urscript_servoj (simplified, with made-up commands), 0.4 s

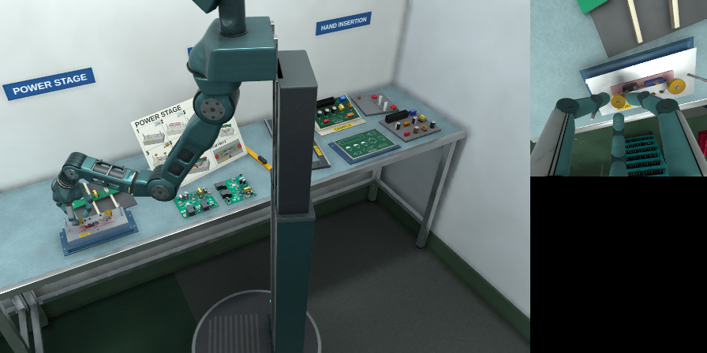R joints 10 26 82 -9 -68 -167, 578 -107 98, 0 -1 -100, -92 39 0, 31, tips 0 -24 153, 20 12 152, -20 12 152. Torso joints 741. Base. Camera 27 1038 1145, -5 -78 -62, -100 7 -1
servoj([0.1781, 0.4508, 1.4240, -0.1610, -1.1936, -2.9128])
rq_move(202)
set_thumb([0.000, -0.024, 0.153])
set_index([0.020, 0.012, 0.152])
set_middle([-0.020, 0.012, 0.152])
set_torso([0.741])
set_base([0.000, 0.000, 0.0000])

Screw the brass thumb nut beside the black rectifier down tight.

servoj([0.1765, 0.4442, 1.3957, -0.1645, -1.1594, -2.9051])
set_middle([-0.021, 0.012, 0.152])
set_base([0.000, 0.000, -0.0001])
